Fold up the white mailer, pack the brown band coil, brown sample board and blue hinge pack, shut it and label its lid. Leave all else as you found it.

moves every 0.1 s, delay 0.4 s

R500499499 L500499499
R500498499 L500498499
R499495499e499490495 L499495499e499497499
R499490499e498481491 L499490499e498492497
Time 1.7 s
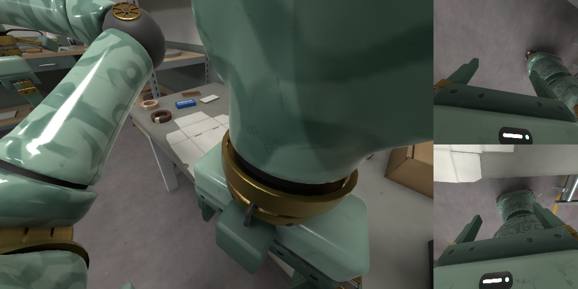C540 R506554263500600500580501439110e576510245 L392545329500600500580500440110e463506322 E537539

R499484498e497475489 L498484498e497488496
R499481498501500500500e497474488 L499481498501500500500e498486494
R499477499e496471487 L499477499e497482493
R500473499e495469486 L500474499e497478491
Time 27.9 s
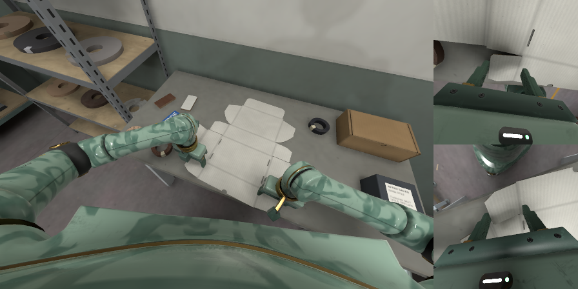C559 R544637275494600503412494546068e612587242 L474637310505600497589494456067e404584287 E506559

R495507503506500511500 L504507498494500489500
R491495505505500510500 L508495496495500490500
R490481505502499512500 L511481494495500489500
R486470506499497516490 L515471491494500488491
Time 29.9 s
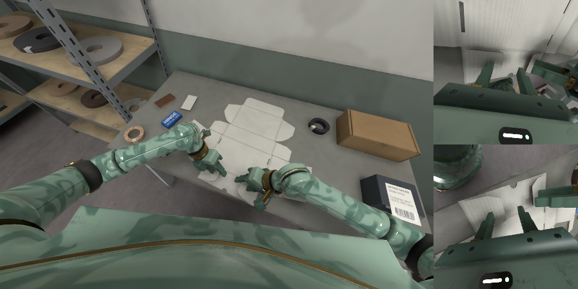C559 R521639287452585522424448539050e608593236 L498639298547585477577448462050e408594278 E506559

R535478482482496488500 L466479517508500517500
R538485485487498484508 L467486521509500517508
R537490509493499483500 L486491535507500515500
R537492536498500485508 L508493551505500512514
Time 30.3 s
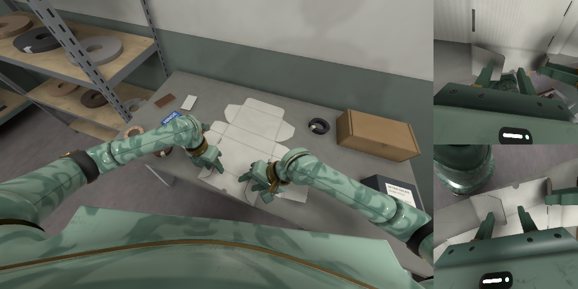C559 R525631285456590502419459542050e610589244 L493631300536592483582460459050e407590283 E506559

R541497550504501488500 L518497562504501508500
R545502550509502490500e505492503 L516501564503501505500e540493519
R547507545511502490500 L511505563502500503500e540496513
R547511543511501491500 L509509563502500502500
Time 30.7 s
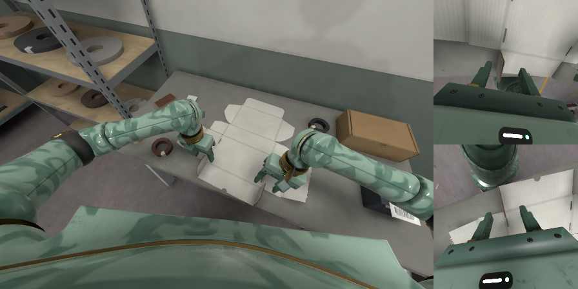C559 R540625285475596487412484545066e615579253 L485626312515599493588483456066e407580292 E506559

R544519540508501494500 L509518561
R538527535 L508527554
R526534524 L506535537
R514537514 L504537521502500500500
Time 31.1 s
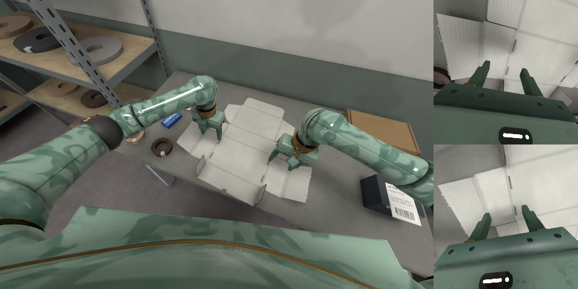C559 R561627307491600500412491546066e617574256 L491627341508600495589491455066e428575302 E506559

R504529506 L502530508
R499517502 L502518502
R495507502 L504508498
R493502502 L507503496
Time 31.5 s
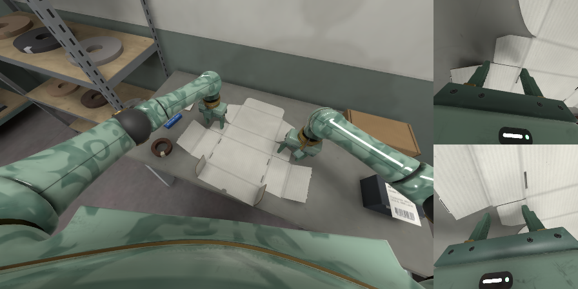C559 R571638317493600503412492546066e615577255 L493638357507600495589491455066e443573303 E506559

R492502503 L507502496
R493502503 L507502497
hold
R496502502
